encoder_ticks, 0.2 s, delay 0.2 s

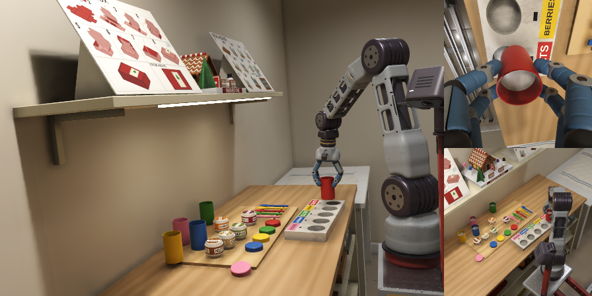R joints 49 6 122 1 46 -48, 592 -325 118, 8 -7 -99, 100 -3 9, 39, tips 19 -27 146, 18 28 146, -18 28 147, -18 -27 146. Torso joints 329. Base. Camera 376 1289 467, 37 -92 -11, -93 -37 -9
2609,2113,3437,2062,2569,1500,39,19,-27,146,18,28,146,-18,28,147,-18,-27,146,329,0,0,2048

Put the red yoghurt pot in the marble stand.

2636,2112,3449,2057,2562,1495,24,18,-21,145,18,18,144,-18,18,144,-18,-18,144,329,0,0,2048
